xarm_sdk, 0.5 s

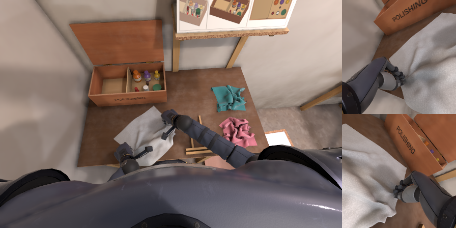R 395 -13 17, 2 2 -100, 82 57 3, 0, tips 15 39 126, 23 47 125, 7 51 127, -10 40 66, -21 39 59. L 251 196 16, 2 1 -100, -82 -57 -2, 0, tips 14 -37 125, 24 -48 125, 7 -50 126, -10 -40 66, -21 -39 59. Base. Head -6 66. Camera 108 -6 781, 41 -4 -91, -10 -100 0
right.set_servo_cartesian([394.7, -13.2, 16.8, 178.5, -0.1, 124.5])
right.set_gripper_position(0)
right.move_thumb(14.9, 39.0, 125.9)
right.move_index(23.4, 47.5, 124.7)
right.move_middle(6.7, 50.6, 126.7)
right.move_ring(-10.1, 40.1, 65.9)
right.move_little(-21.2, 39.3, 59.5)
left.set_servo_cartesian([250.7, 195.9, 16.2, -178.8, 0.0, -55.6])
left.set_gripper_position(0)
left.move_thumb(14.3, -36.6, 125.5)
left.move_index(24.4, -48.4, 125.2)
left.move_middle(6.9, -50.0, 125.8)
left.move_ring(-9.7, -40.2, 65.8)
left.move_little(-21.2, -39.4, 59.4)
base.move(0.0, 0.0, 0.0)
head.move(-5.7, 65.8)

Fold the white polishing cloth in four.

right.set_servo_cartesian([394.9, -14.1, 14.7, 178.5, -0.1, 124.5])
right.move_thumb(22.5, 87.0, 95.1)
right.move_index(15.8, 26.0, 112.6)
right.move_middle(3.2, 26.5, 110.3)
right.move_ring(-10.1, 40.1, 61.1)
right.move_little(-20.3, 40.4, 55.2)
left.set_servo_cartesian([251.0, 197.2, 14.1, -178.7, 0.2, -55.6])
left.set_gripper_position(4)
left.move_thumb(22.4, -84.4, 95.2)
left.move_index(15.0, -25.1, 112.0)
left.move_middle(3.3, -26.8, 110.4)
left.move_ring(-9.7, -40.2, 60.4)
left.move_little(-20.4, -40.5, 54.9)
